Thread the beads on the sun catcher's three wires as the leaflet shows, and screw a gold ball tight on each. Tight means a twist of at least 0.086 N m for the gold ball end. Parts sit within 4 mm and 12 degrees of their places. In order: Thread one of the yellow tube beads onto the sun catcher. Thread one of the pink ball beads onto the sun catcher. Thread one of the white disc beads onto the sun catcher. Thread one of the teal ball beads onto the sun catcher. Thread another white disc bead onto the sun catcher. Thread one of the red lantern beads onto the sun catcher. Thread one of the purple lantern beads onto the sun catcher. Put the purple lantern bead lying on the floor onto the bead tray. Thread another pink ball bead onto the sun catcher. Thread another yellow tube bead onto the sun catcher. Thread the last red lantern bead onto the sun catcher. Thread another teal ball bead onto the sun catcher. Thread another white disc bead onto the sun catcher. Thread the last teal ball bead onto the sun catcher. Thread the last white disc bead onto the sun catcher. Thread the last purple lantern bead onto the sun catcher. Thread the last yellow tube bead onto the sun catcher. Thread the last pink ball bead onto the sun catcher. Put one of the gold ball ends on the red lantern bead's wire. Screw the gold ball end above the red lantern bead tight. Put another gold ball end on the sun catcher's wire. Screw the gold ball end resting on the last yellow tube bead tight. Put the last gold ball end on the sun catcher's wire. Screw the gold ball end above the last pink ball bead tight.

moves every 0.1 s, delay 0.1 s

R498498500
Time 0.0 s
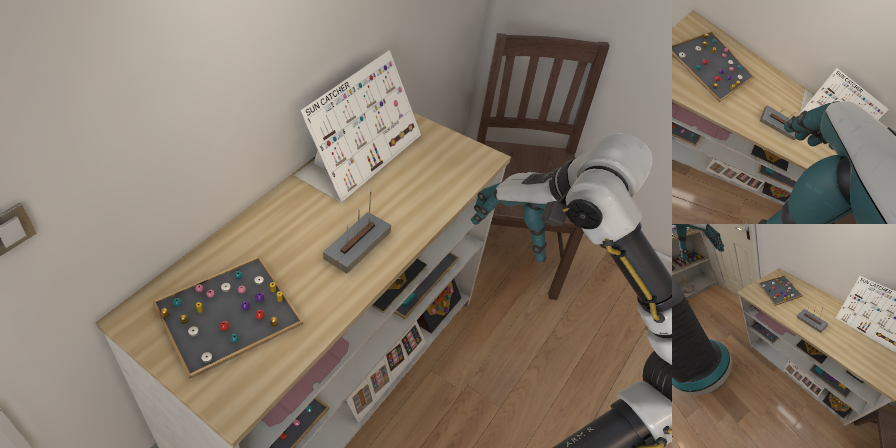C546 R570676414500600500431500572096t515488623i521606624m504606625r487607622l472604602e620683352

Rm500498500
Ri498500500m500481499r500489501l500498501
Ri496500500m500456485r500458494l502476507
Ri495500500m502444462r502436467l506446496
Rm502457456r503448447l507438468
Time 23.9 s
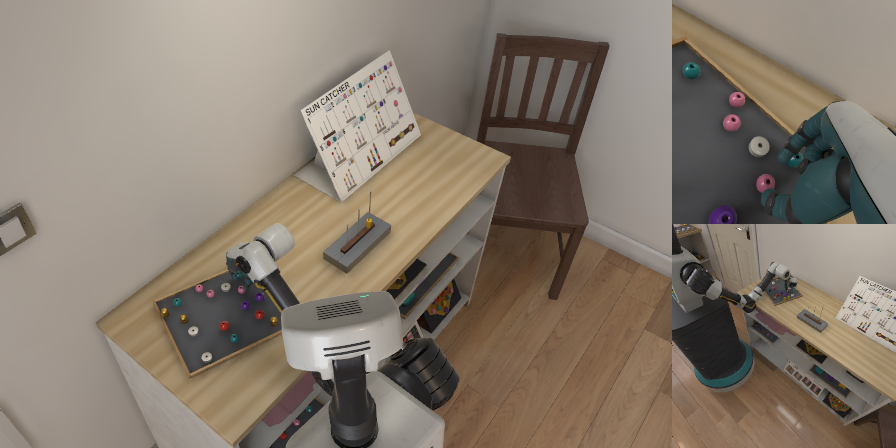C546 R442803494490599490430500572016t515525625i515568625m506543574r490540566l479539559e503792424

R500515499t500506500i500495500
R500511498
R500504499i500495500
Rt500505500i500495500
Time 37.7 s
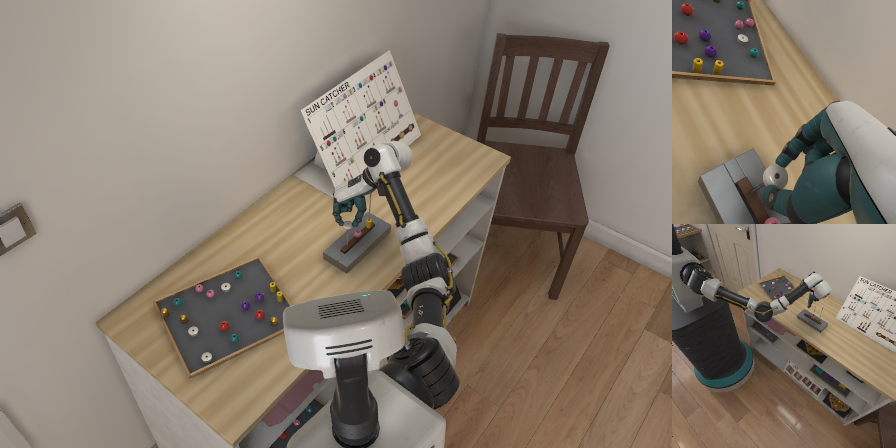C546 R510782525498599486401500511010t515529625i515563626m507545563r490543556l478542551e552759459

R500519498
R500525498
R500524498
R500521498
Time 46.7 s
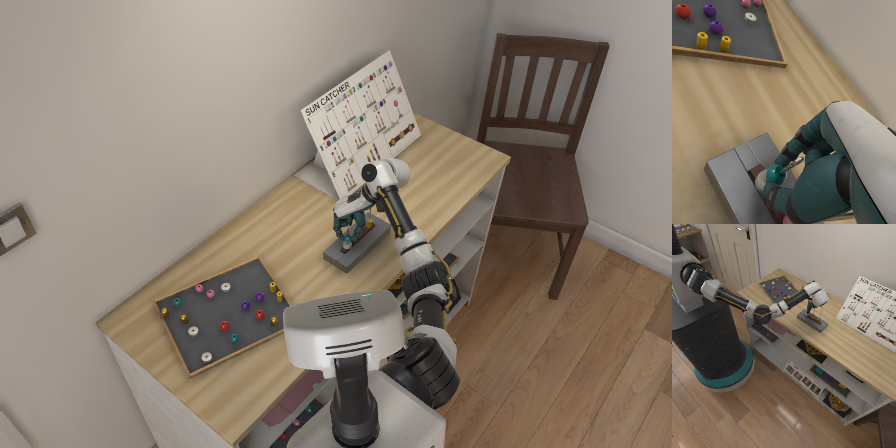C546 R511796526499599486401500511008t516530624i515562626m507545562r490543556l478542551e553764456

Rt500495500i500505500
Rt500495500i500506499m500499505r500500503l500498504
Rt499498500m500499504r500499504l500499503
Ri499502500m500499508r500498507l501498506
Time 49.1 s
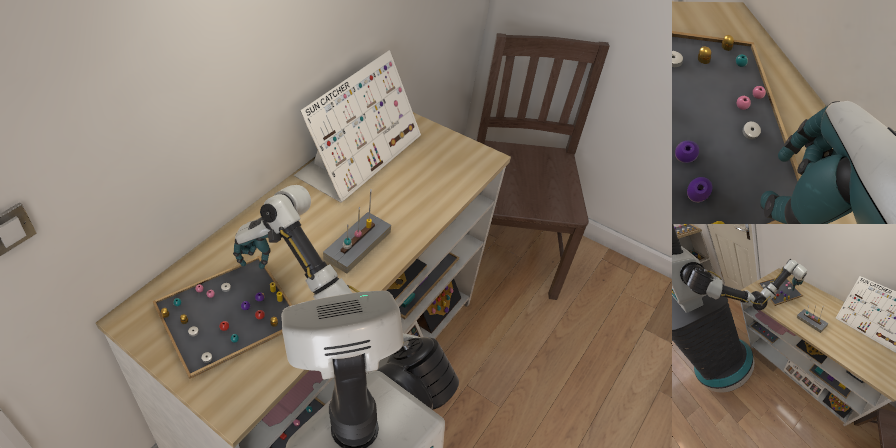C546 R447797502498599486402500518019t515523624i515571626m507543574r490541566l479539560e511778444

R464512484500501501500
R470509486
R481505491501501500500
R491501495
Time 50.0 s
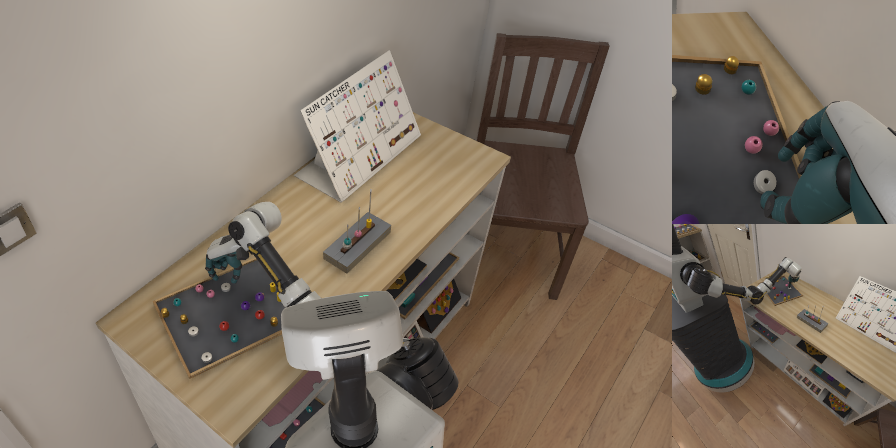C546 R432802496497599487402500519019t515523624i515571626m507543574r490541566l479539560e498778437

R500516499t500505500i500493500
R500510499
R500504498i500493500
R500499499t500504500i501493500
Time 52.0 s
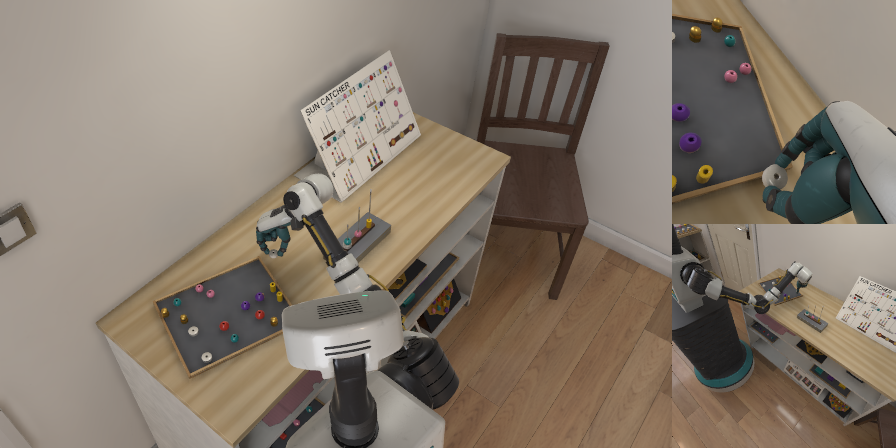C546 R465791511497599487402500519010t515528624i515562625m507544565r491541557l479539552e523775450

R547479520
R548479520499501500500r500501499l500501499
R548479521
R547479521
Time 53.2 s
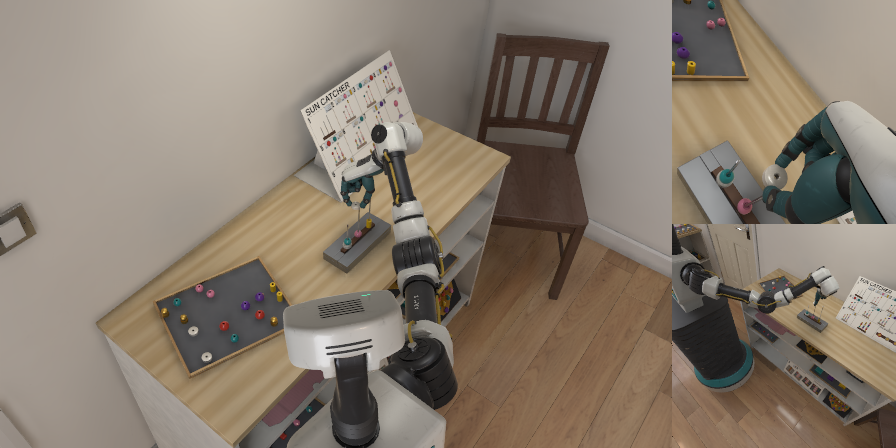C546 R516772534497599486402500520010t515528624i515562625m507545563r490542556l478541551e546748463

hold
hold
hold
hold
hold
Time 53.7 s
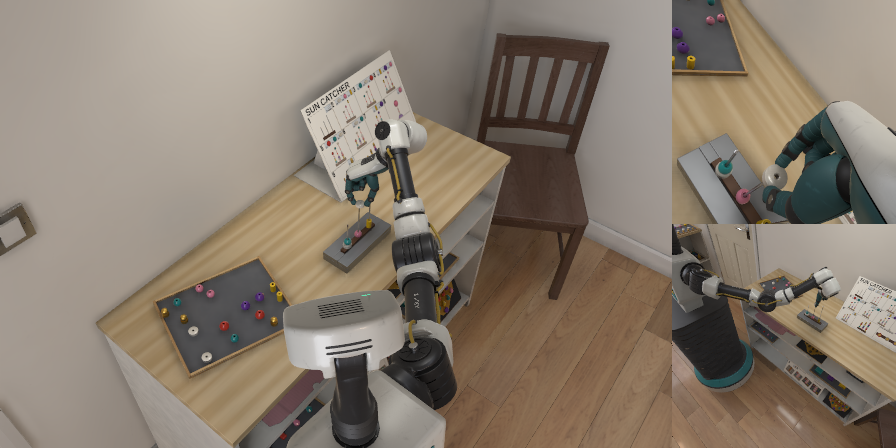C546 R518772535497599486402500520010t515528624i515562625m507545563r490542556l478541551e545747464

R500498496
hold
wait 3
R500499498
R499501498
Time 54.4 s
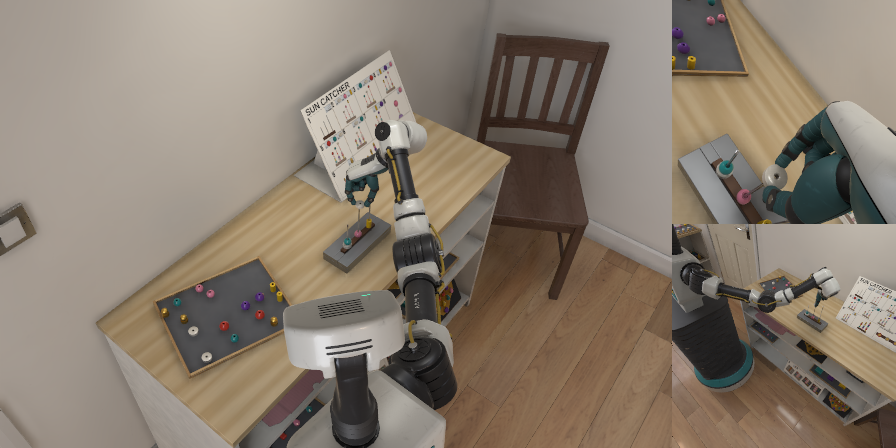C546 R518772535497599486402500520010t515528624i515562625m507545563r490542556l478541551e546747463

R499503498
R500504498
R500503497
R500502497
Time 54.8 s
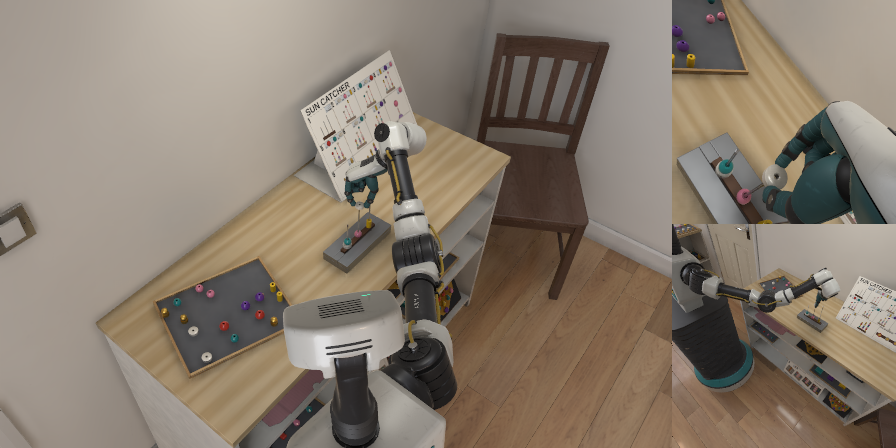C546 R518774535497599486402500520010t515528624i515562625m507545563r490542556l478541551e546748463

hold
hold
hold
R500505497t502510498r500501500l500501500
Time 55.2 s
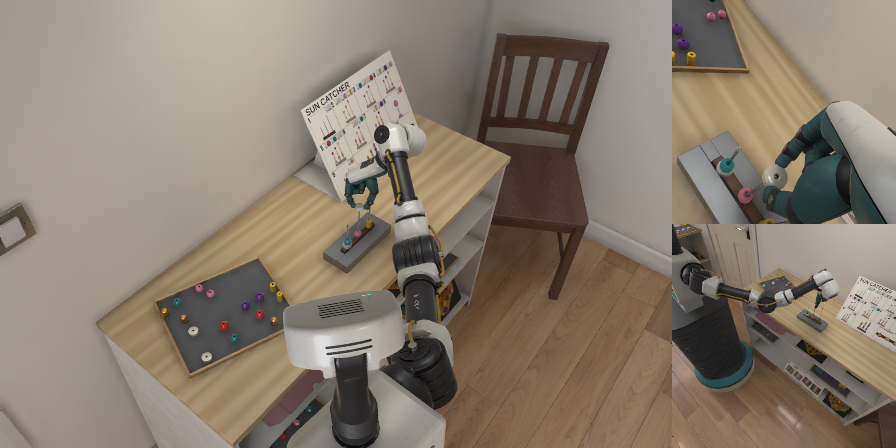C546 R518775535497599486402500520010t515528624i515562625m507545563r490542556l478541551e546748463

R500513497
R501521497
R501523498
R501522498
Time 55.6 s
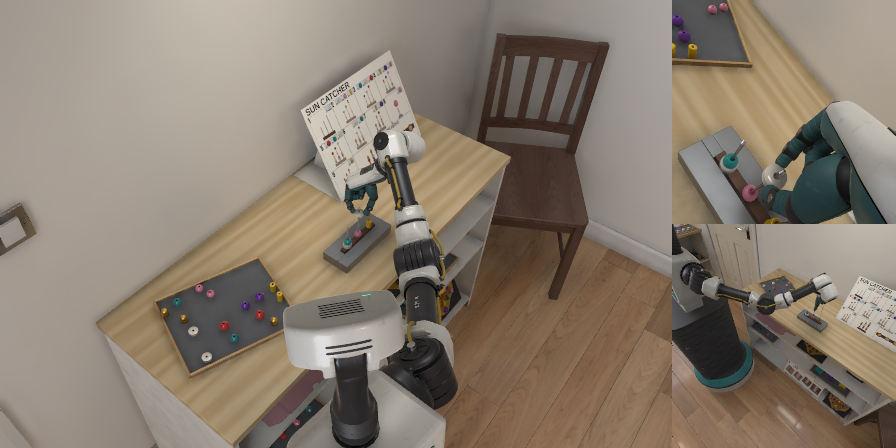C546 R518781535497599486402500520010t516528624i515562625m507545563r490543556l478542551e547751462

R500517497t500507498i501493498
R500510497t500502500i500498500
R500503497t500499500i500501500
Rt500497500i500503500
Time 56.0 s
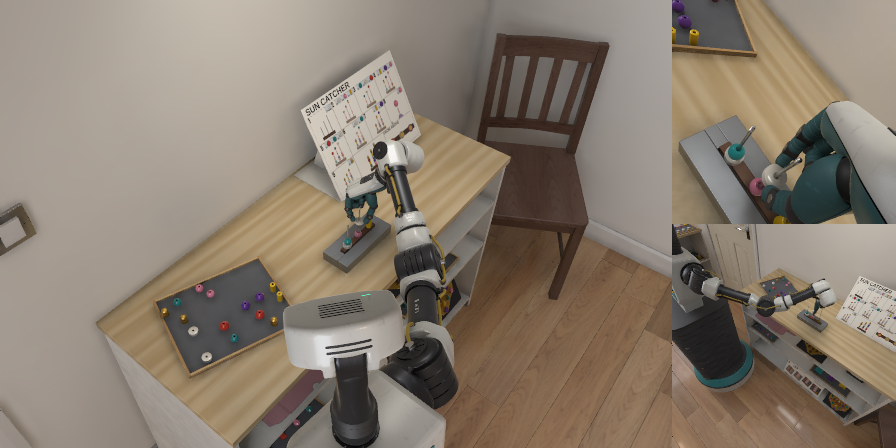C546 R518788535497599486402500520011t516528625i515563626m507545563r490543556l478542551e548754461

Rt500495500i500505500
R500498497t500495500i500507500m500500502r500498503l501498502
Rt499498500i500505500m500499507r500499503l500499503
Rm499499509r500498507l500499504
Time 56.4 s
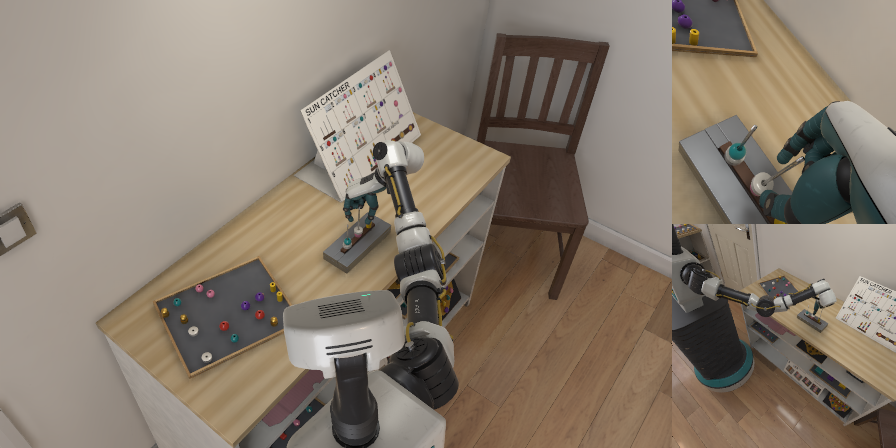C546 R518788535497599486402500520019t516523625i515569626m507545564r490542557l478541552e548754461

R500498498t499501500r500500504l500499503
R500492498m499500505r500499503l501497504
R500481497i500499500m500500502r500500502l501498503
R499471496500501500500i500500499m500500502l501500504
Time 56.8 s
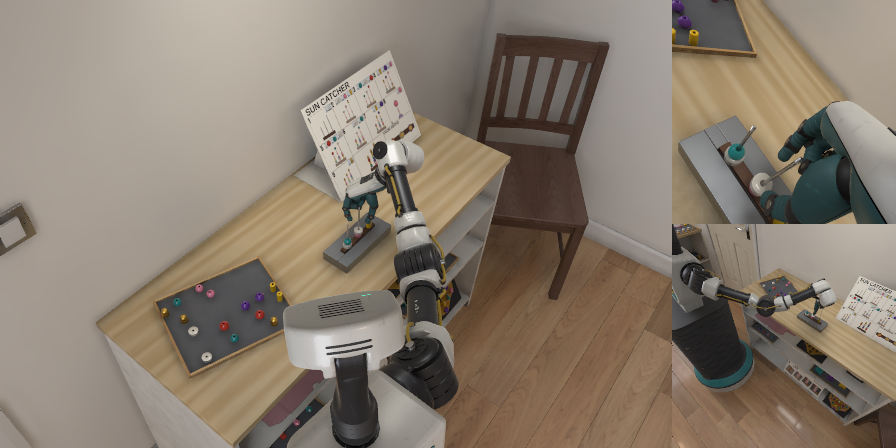C546 R518787535497599486402500520019t515523625i515571626m506543573r490541563l479539557e547754461

R497466494500504500500r500500502l500500502
R490473489501507500500r500500502
R481488481501509499500l500500501
R471502473500510500500i500500501r500499501
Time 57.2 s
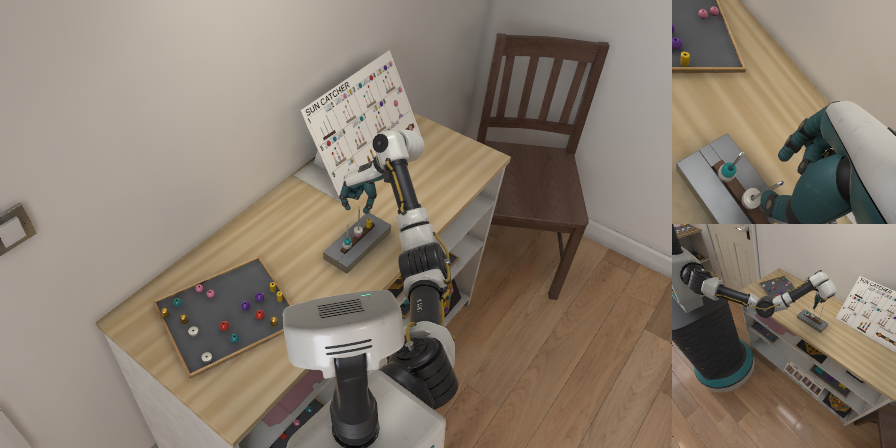C546 R515776533497599487403500526019t515523625i515571625m506543574r490541565l479538559e550753461

R464508467500509500500
R459510462500507501500
R457511460500505501500
R456512460499504501500
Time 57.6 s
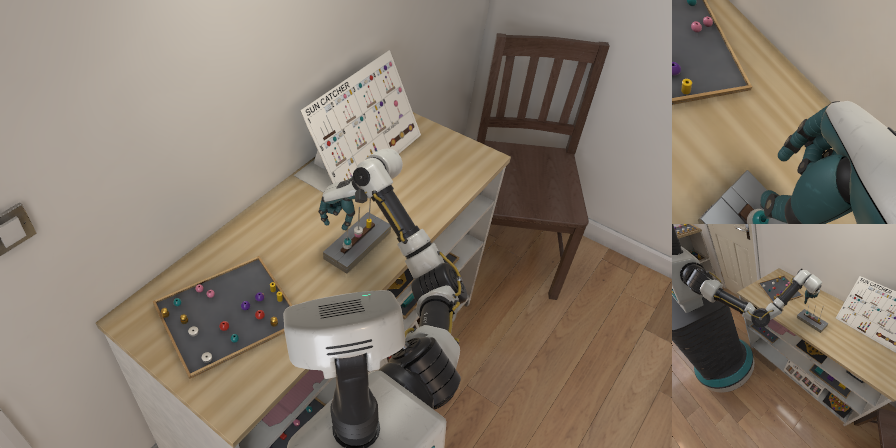C546 R500780520495599488407500537019t515523625i516571626m506543574r490540566l479539560e558764455

R456512461499503500500
R456513461500502500500
R457512462500502500500
R456513461500502500500
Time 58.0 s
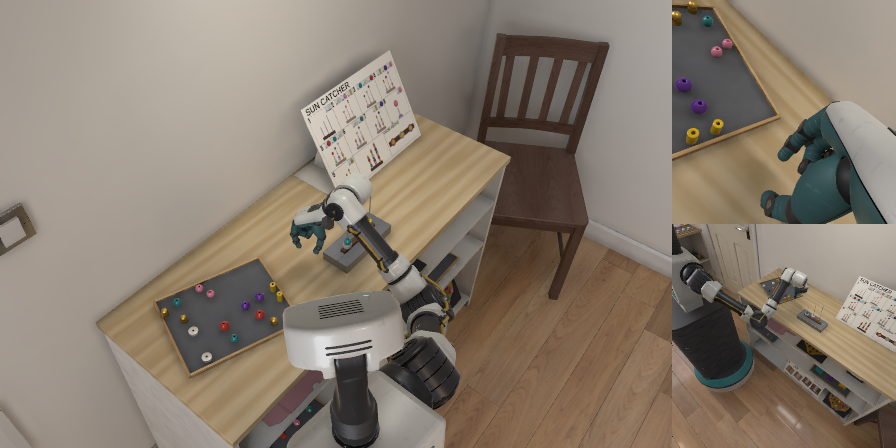C546 R482786505495599488409500541019t515523625i516571626m506543574r490540566l479539560e552776450

R457512462
R457513461500501500500
R456513461
R456514461500501500500
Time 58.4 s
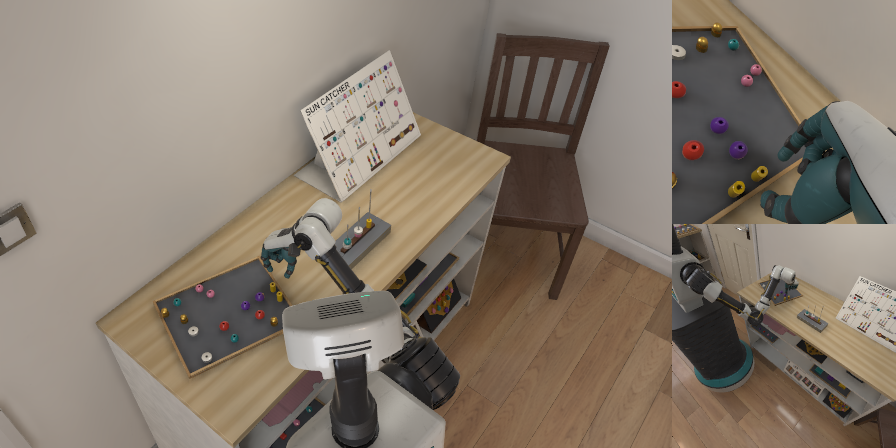C546 R465792490494599488410500543019t515523625i516571626m506543574r490540566l479539560e534789440

R456513461
R457513461
R459512463
R464511467
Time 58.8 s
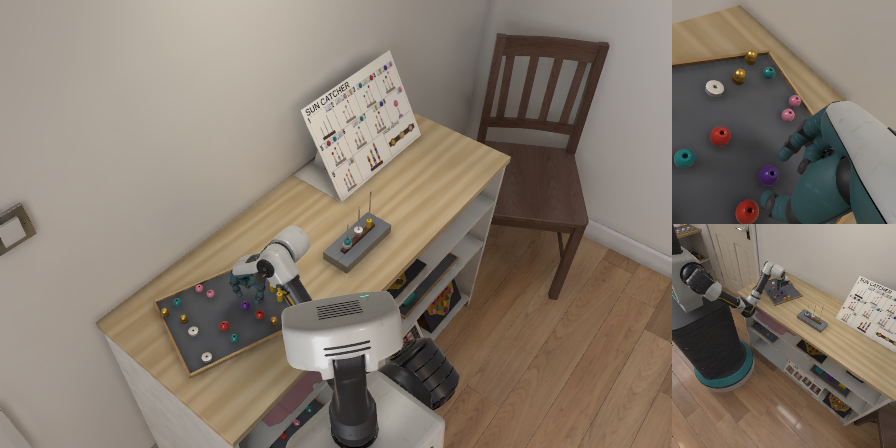C546 R447798475494599488410500544019t515523625i516571626m506543574r490540566l479539560e510796422

R470509473
R476507478
R485504486
hold
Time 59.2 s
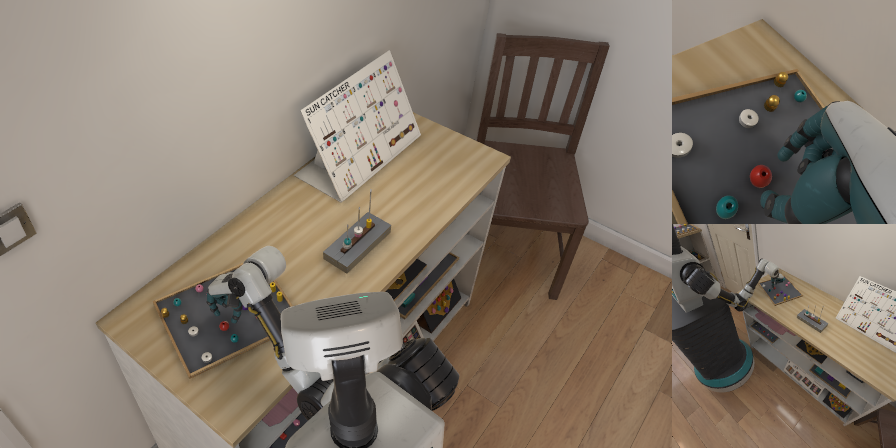C546 R435802466494599488410500544019t515523625i516571626m506543574r490540566l479539560e497796408

hold
R500498499
hold
R499500499
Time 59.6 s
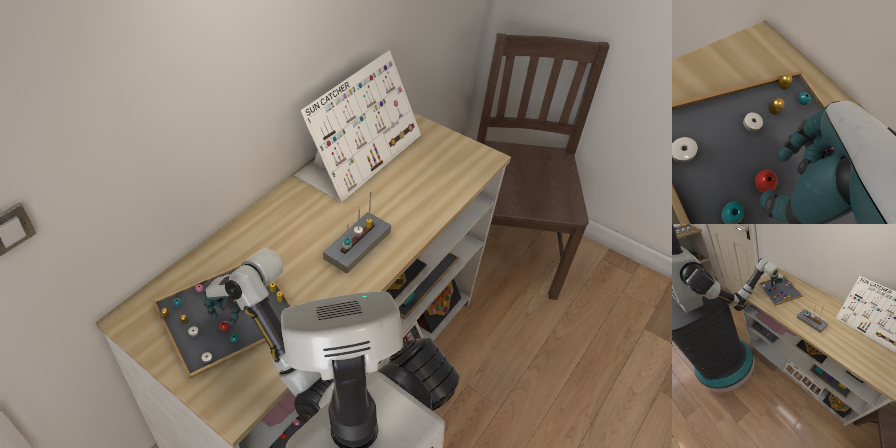C546 R434802465494599488410500544019t515523625i516571626m506543574r490540566l479539560e495796406

R499506500
R500513500
R500516499
R500514499t500506500i500494500
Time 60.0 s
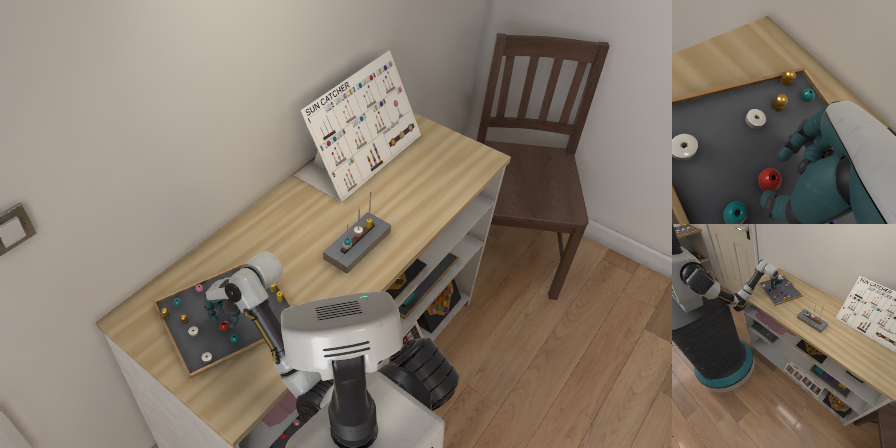C546 R434806465494599488410500543019t515523625i516571626m506543574r490540566l479539560e496797406

R500509498
Ri500493500
R500499499t500505500i500493500
Rt500505500i500495500
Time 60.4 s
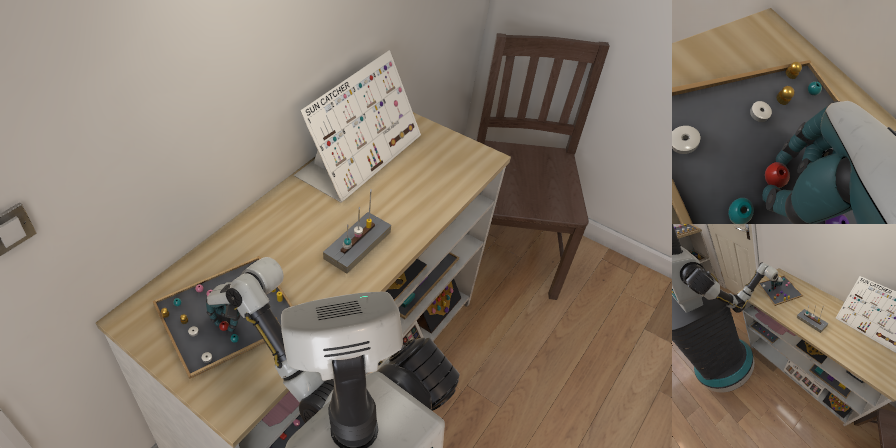C546 R434809465494599488410500543011t515529625i516565626m506543574r490540566l479539560e498798404

Rt500504498i500495498l500500499
Rt500508497i501491497m500500497r500500498l500500498
Rt500509497r500500497l501500497
Rt501510498i502491498m500500497
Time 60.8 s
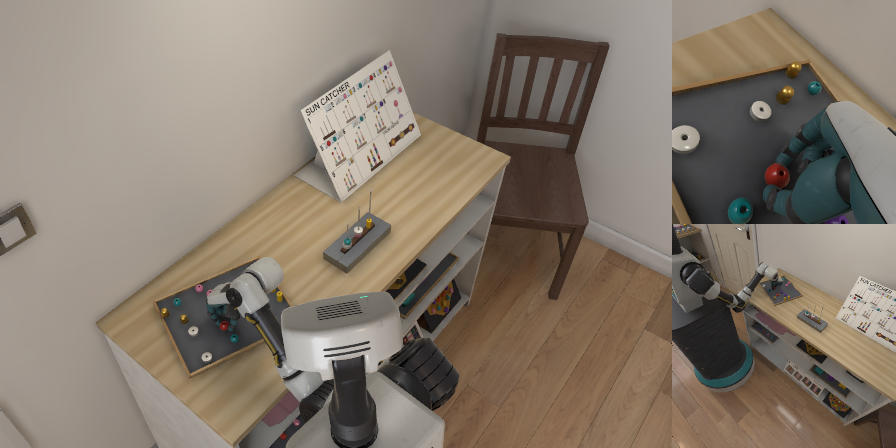C546 R434809465494599488410500544009t515529624i515563626m506544573r490540565l479539559e498798404

Rm500500497r500500497l501501497
R500498499i501491497m500500497r500500497
hold
Rm500500497r500500497l500500498
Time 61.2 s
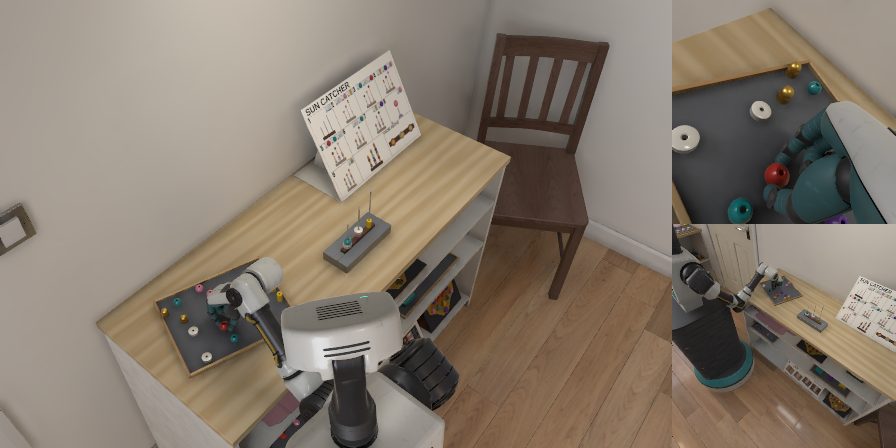C546 R434809465494599488410500544009t515530625i516563626m506544569r491540561l479540555e498798404

hold
hold
R504492503m500500497r499501498l500501498
R510486508500501500500
R520480517
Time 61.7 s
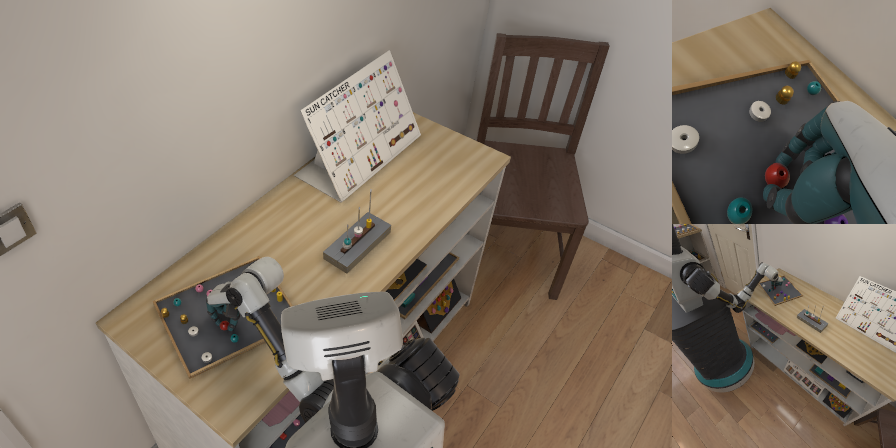C546 R435809466494599488410500543009t515530625i515563625m506544566r490540559l479540553e498798405

R528478523500501500500m500501498r500501499l500501499
R535476530
R538476532500501500500
R539477534r500501499
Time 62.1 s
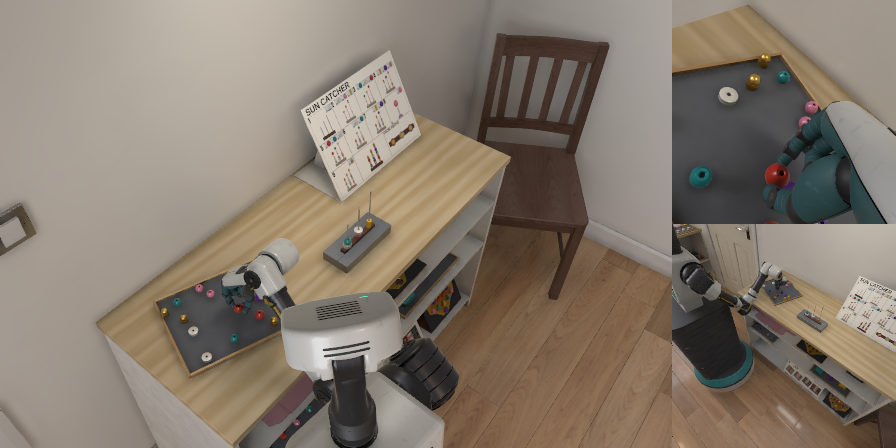C546 R445801475494599488411500545009t515530625i515563625m506545563r490541557l478541552e507797418

R539477534500501500500
R540478534500501500500
R540479534500502500500
R540479534
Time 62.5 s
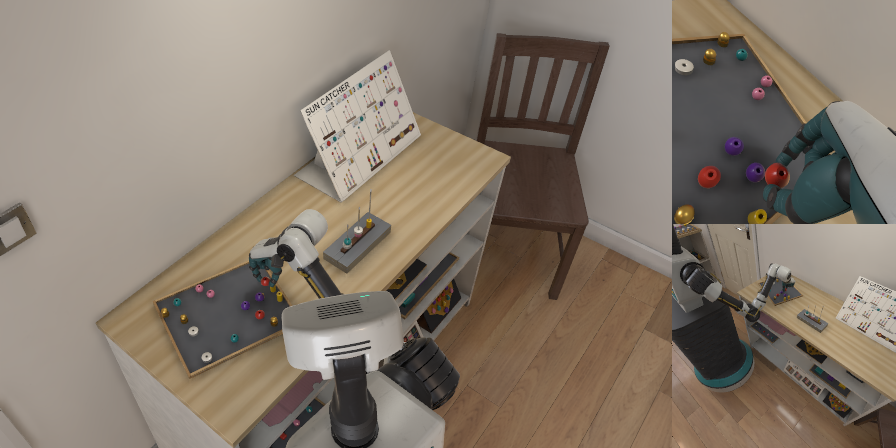C546 R461792489494599488411500546010t515530625i515563625m506545563r490542556l478542551e525792435

R540479534
R541479535500501500500
R541480535500502501500
R540480534
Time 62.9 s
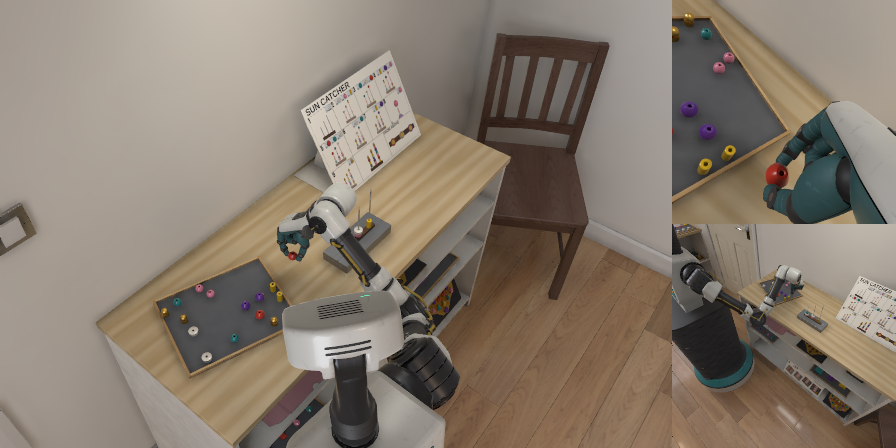C546 R478785503494599488412501547010t515530625i515563625m506545563r490542556l478542551e545781447

R540480534500501500500
R540480534500501500500
R540480534500502500500
R540480535
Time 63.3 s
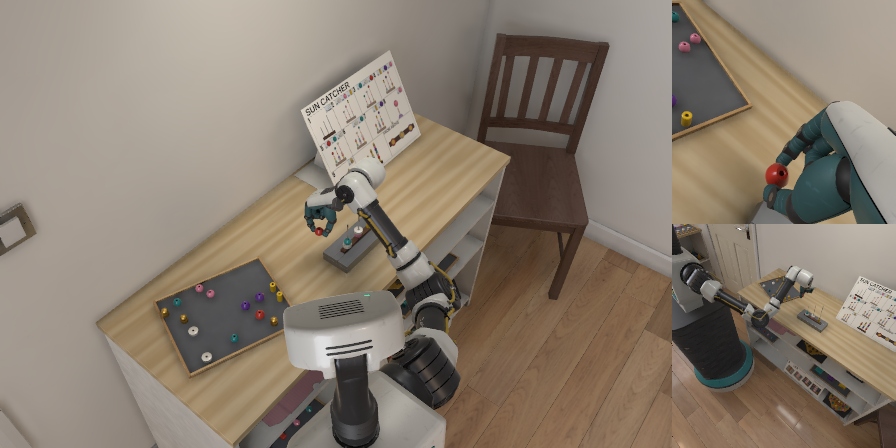C546 R494777517493599487413500549010t515530625i515563625m506545563r490542556l478542551e556768454

R540480534501501500500
R540481534501501500500
R540481534501502500500
R535483530
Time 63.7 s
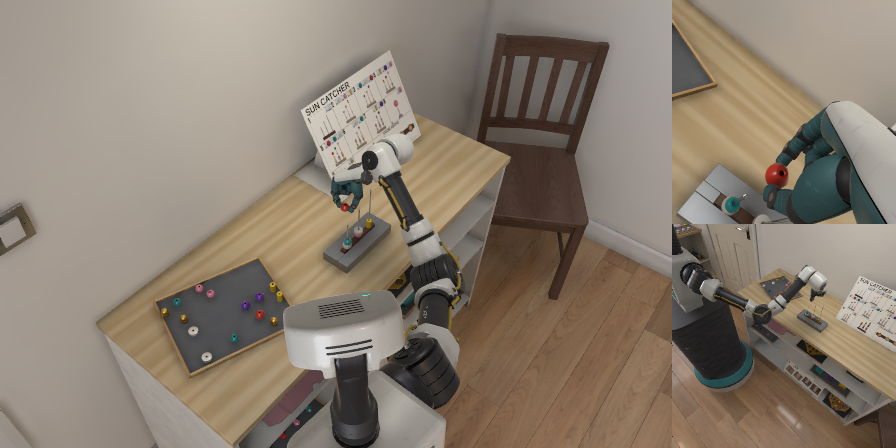C546 R511770531492599488414500551010t515530625i515563625m506545563r490542556l478542551e557758458

R530486524500501499500
R522489518
R516492512
R508495505
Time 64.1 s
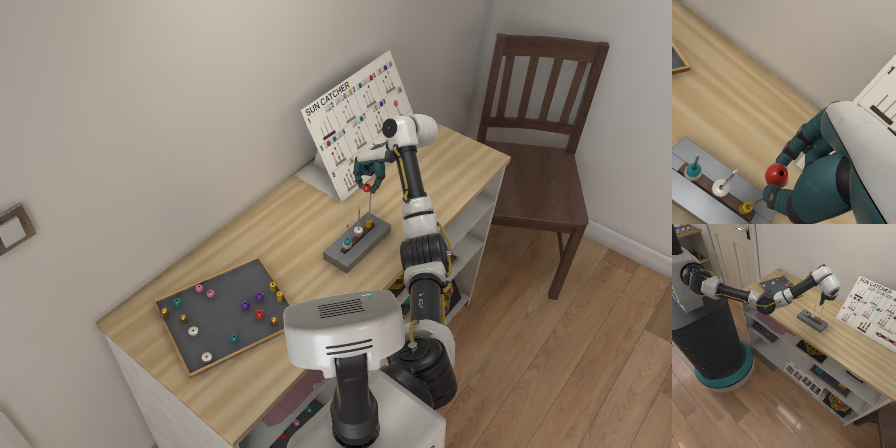C546 R524765542492599487415500552010t515530625i515563625m506545563r490542556l478542551e549745463

hold
hold
hold
hold
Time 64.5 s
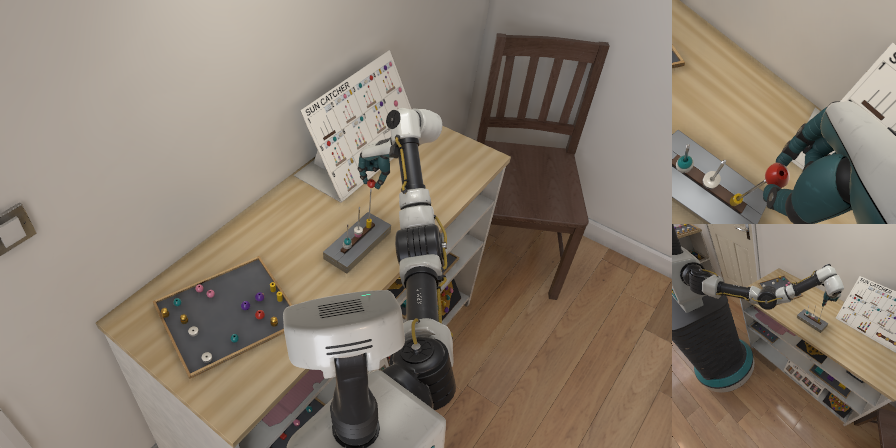C546 R526764544493599488414500552010t515530625i515563625m506545563r490542556l478542551e547741465

hold
R499498496
hold
R500498496
hold
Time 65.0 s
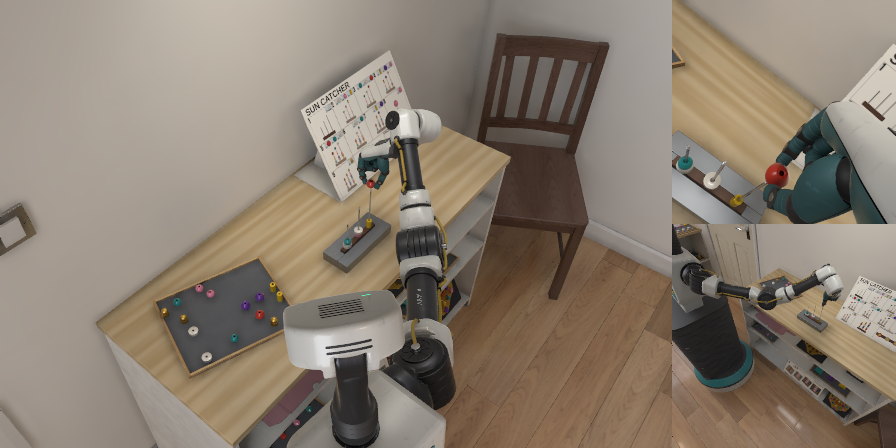C546 R526764544493599488414500552010t515530625i515563625m506545563r490542556l478542551e547742464

hold
Rt500509497r500501499l500500499
R500499497
R501501496
R501503496
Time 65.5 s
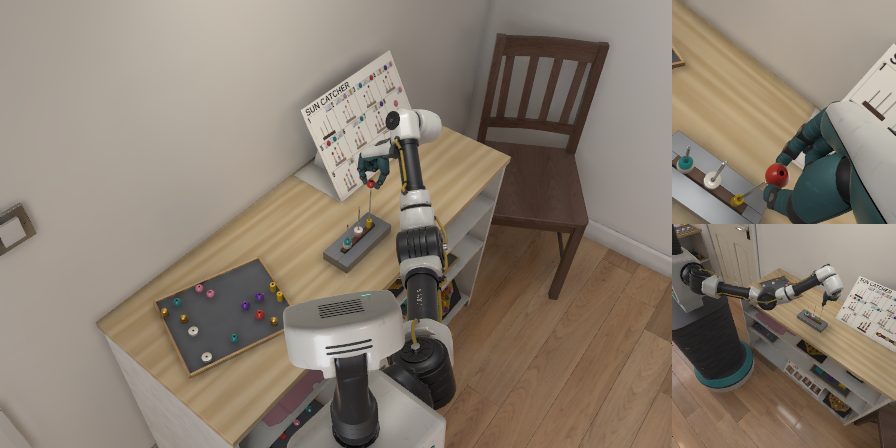C546 R526764544493599488414500552010t515530624i515563625m506545563r490543556l478542551e547742464

R501504497
R500503497
R500503497
R500502497
